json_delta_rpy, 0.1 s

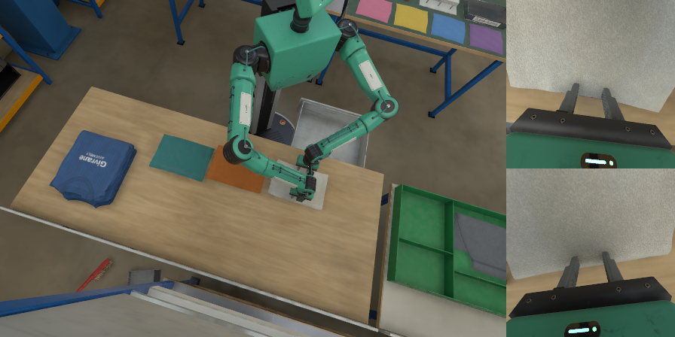R 631 -167 828, 1 0 -100, 64 77 1, 43. L 503 -65 827, 1 0 -100, -63 -77 -1, 42. Base. Camera 833 -616 2123, -31 21 -93, 40 91 8

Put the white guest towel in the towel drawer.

{"right": {"position": {"x": -0.1, "y": 0.2, "z": -1.3}}, "left": {"position": {"x": 0.1, "y": 0.3, "z": -1.2}}}
